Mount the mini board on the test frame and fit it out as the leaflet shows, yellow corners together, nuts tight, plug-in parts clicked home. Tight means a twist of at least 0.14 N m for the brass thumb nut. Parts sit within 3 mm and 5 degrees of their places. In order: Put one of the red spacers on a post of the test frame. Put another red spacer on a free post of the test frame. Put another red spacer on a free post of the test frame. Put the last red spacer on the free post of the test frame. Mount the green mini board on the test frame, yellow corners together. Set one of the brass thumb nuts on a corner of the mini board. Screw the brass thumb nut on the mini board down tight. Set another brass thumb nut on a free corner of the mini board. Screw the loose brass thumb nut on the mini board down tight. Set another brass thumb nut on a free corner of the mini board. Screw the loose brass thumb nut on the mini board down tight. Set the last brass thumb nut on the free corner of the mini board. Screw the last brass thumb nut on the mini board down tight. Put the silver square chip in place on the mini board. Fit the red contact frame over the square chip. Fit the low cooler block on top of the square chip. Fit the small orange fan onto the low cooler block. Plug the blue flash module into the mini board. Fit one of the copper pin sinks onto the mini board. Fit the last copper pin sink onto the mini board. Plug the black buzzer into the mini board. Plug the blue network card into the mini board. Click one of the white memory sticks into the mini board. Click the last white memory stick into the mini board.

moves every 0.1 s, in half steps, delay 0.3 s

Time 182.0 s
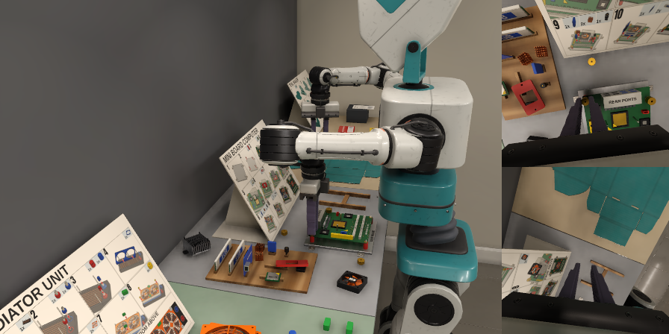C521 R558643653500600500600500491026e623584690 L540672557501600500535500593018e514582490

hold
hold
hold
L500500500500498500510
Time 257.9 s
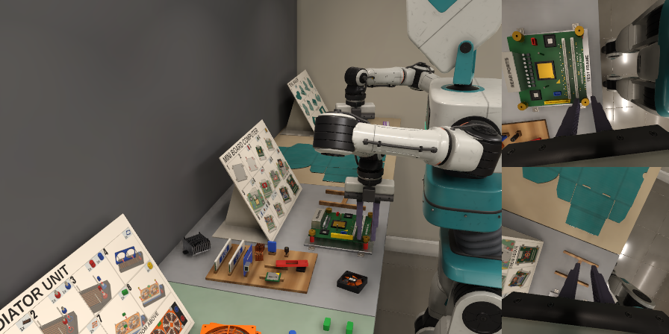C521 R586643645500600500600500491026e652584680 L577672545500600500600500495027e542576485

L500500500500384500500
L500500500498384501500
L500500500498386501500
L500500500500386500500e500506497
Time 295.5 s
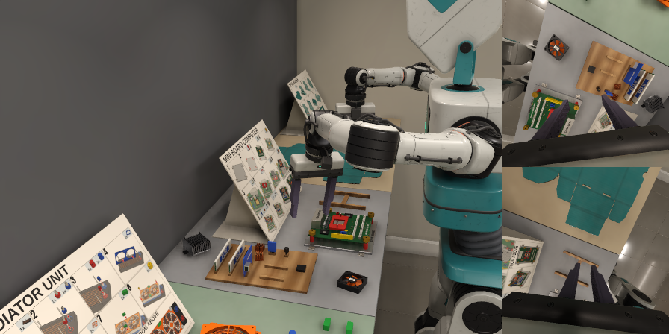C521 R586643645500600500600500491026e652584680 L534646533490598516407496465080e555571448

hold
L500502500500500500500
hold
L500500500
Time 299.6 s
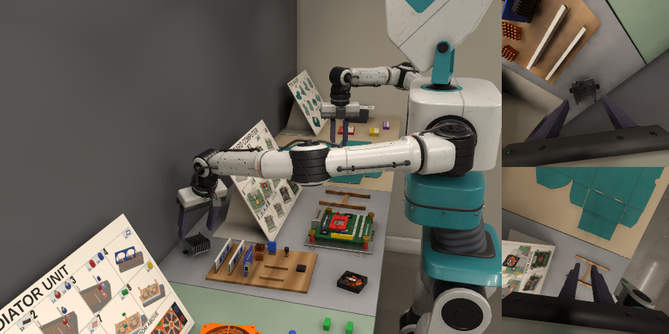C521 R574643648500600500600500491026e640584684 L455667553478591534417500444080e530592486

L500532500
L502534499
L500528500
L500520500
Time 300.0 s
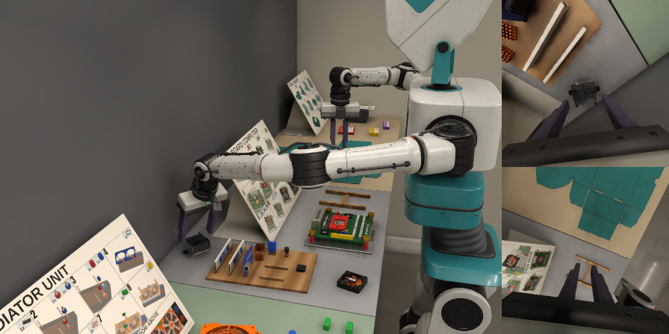C521 R574643648500600500600500491026e640584684 L455672553477591534417500444080e530594486

L500512500
hold
hold
hold
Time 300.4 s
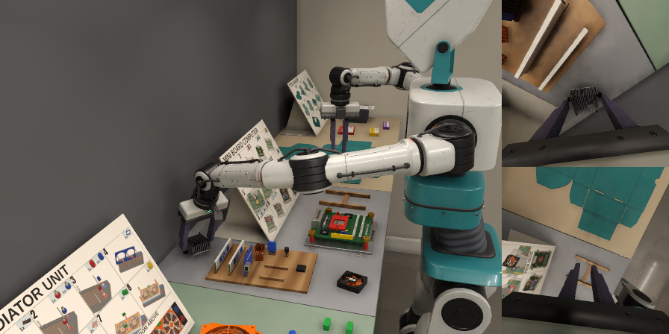C521 R574643648500600500600500491026e640584684 L455677553477591534417500444080e530597487

L501500502500500500460
L501500502499500498460
L500500500499500498460
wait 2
L500500500500500500460
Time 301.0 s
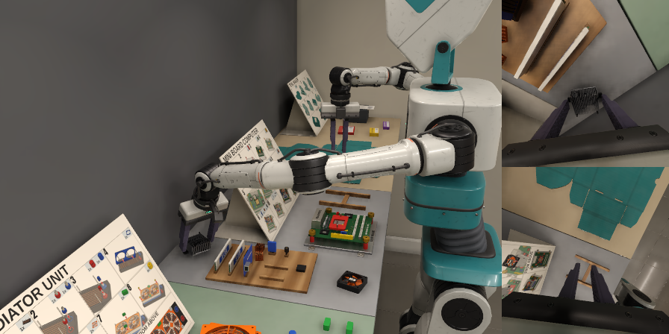C521 R574643648500600500600500491026e640584684 L455677553477591534417500444080e530597488

L500500500500500500490
L500500500500500500490
L500500500500500500490
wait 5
L502476499496508501500
L506452498491518502500
L523434493487530503500
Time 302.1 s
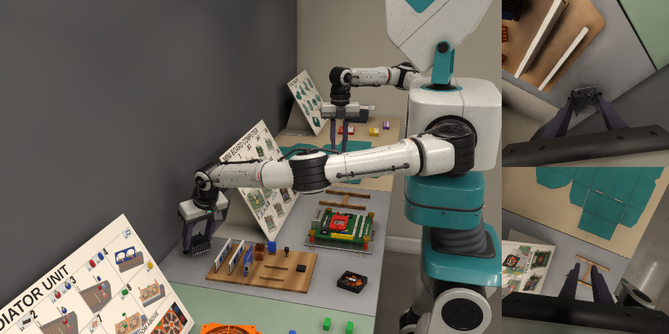C521 R574643648500600500600500491026e640584684 L455677553477591533417500444059e530597488

Re500502500 L547434484480540501500e500448476
L566450475476548500500e502450472
L580472473473556497500e503462476
L586484471472560495500e503470482
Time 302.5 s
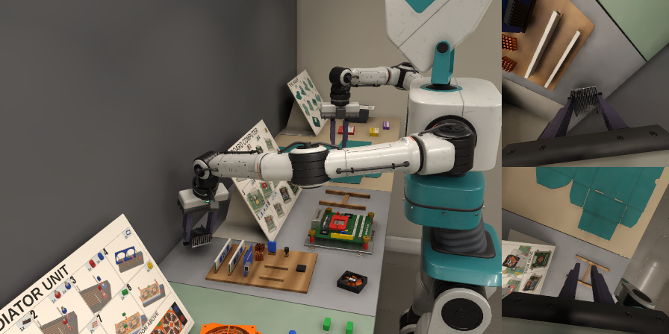C521 R574643648500600500600500491026e640585684 L459666552481594529409494459059e530589485

L590484472472560492500
L593486476472560489500
L594486480475558487500
L596488486478558484500e499482508
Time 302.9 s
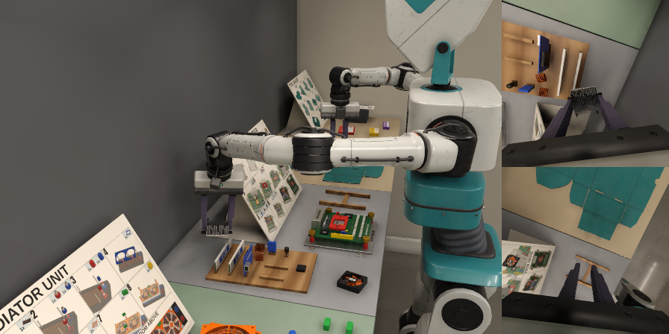C521 R574643648500600500600500491026e640585684 L476660546493599515400492502059e531581480

L598488494480558483500e499482517
L602492507486560481500e499490517
L605492520494562478500e499496514
L606494530502562477500e497504518
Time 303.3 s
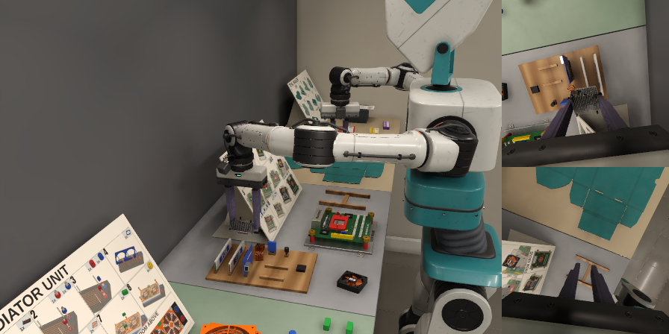C521 R574643648500600500600500491026e640585684 L497657542505600497411506546059e531577480

L603496540506560479500e497506524
L603498546509558479500e495512534
L600498548510558478500e496512538
L598500553513554478500
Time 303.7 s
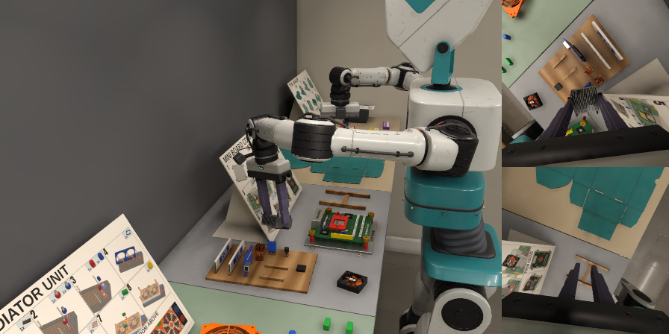C521 R574643648500600500600500491026e640585684 L520656547517598489444519581059e530578485

L595500555514550480500
L594498556514546483500
L590500552514544483500e502518551
L574512542514540483500e503524543
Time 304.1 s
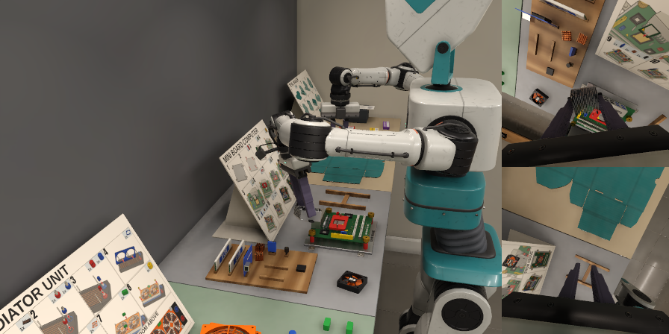C521 R574643648500600500600500491026e640585684 L542656559527596488486516598059e530581494

L553522534513534484500e503528534
L530528519509526487500
L514528507506518492500
L504516502505508496500
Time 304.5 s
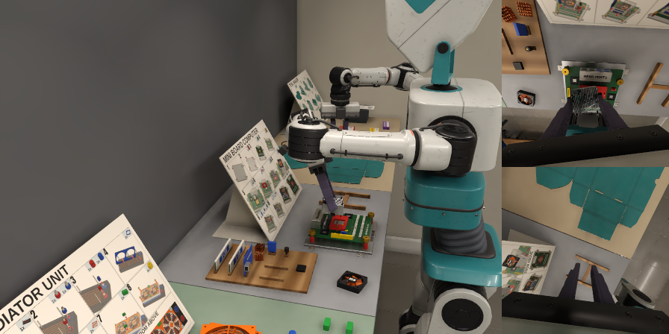C521 R574643648500600500600500491026e640585684 L560657569535593487520506598059e530586504

hold
hold
hold
hold
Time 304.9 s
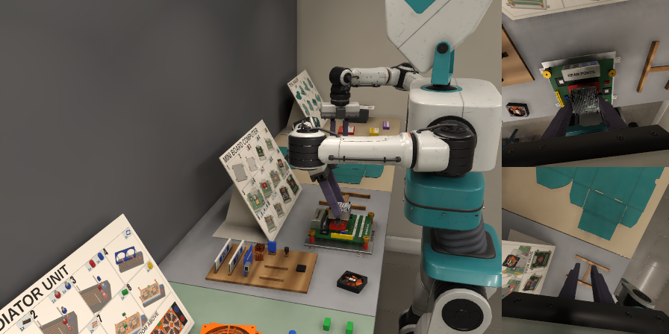C521 R574643648500600500600500491026e640585684 L563662571538591487531500595059e530590505

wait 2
L499502498500502500500
L499504498
L500506500
L500508500
L500510500
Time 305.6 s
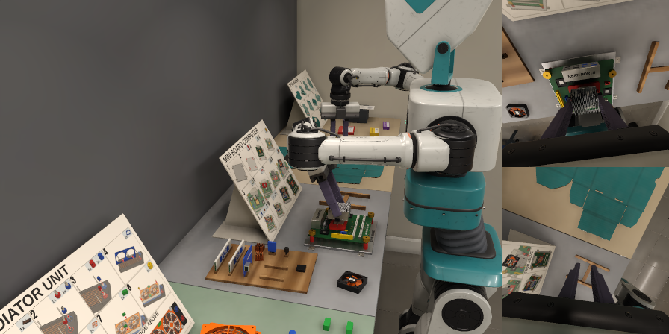C521 R574643648500600500600500491026e640585684 L563663571538592487532500595059e530590505

L500508500
L500508500
L500508500
L500510500
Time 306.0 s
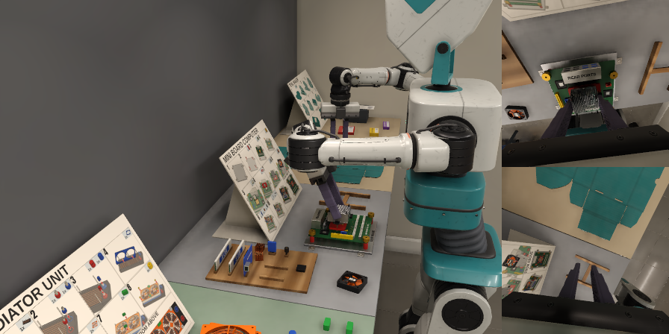C521 R574643648500600500600500491026e640585684 L562665571538592487532500595059e530592505

L500510500
L500508500
L500508500
L500508500
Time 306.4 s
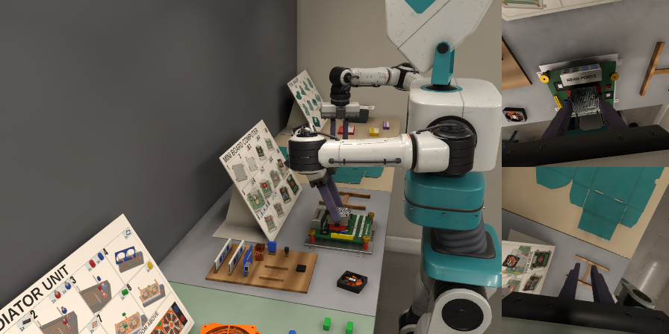C521 R574643648500600500600500491026e640585684 L563667571538591487532500595059e530593506

L500500500
hold
hold
hold
hold
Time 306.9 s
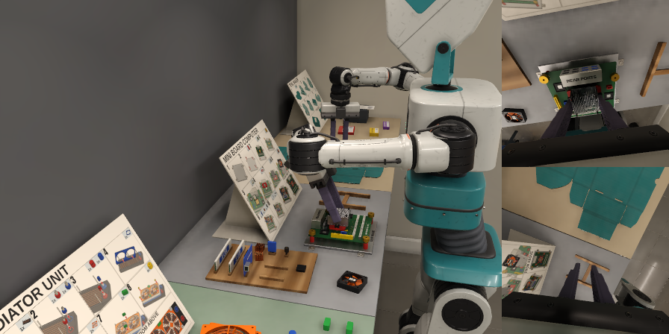C521 R574643648500600500600500491026e640585684 L563667571538591487532500595059e530593506

hold
L502504499
L502508499
L502514499
L502518499
L502524499
L500528497
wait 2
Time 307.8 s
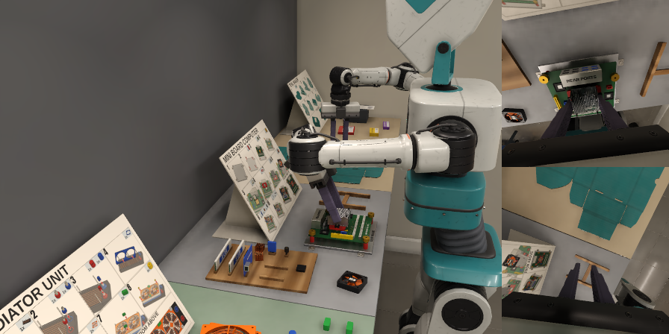C521 R574643648500600500600500491026e640585684 L563667571538591487532500595059e531594506

hold
L500520497
L500514497
L500508497
L500502497
hold
